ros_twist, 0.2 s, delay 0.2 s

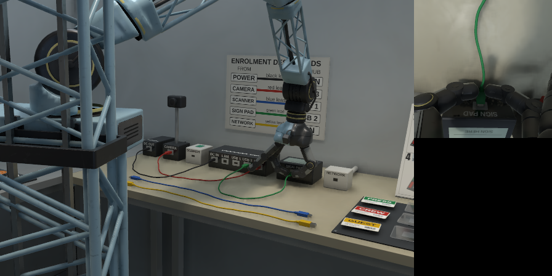R 599 -450 33, 4 6 -100, 28 96 7, 8, tips 0 -19 157, 30 118 163, 0 13 160, -30 122 160. Camera -802 -481 419, 96 21 -19, 21 -98 2

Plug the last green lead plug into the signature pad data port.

twist: {linear: {x: 0.015, y: -0.007, z: 0.002}, angular: {x: 0.00, y: 0.00, z: 0.00}}
gripper: {position: 0.000}
thumb: {thumb_x: 0.000, thumb_y: 0.000, thumb_z: 0.000}
index: {index_x: 0.000, index_y: 0.000, index_z: 0.000}
middle: {middle_x: 0.000, middle_y: 0.000, middle_z: 0.000}
ring: {ring_x: 0.000, ring_y: 0.000, ring_z: 0.000}
